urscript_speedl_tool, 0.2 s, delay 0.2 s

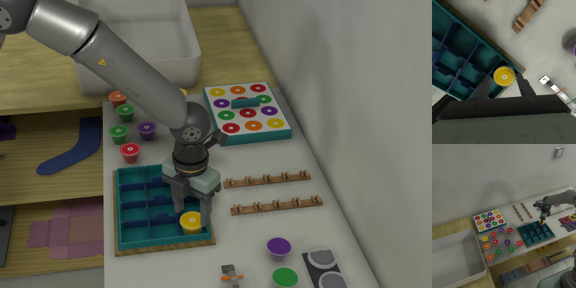R -42 786 808, 0 100 -1, 81 0 -58, 56. Camera 843, 1 60 80, 100 -1 0

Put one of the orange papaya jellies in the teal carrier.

speedl(in_tool([0.146, -0.177, -0.020, 0.00, 0.00, 0.00]), a=5)
rq_move(125)
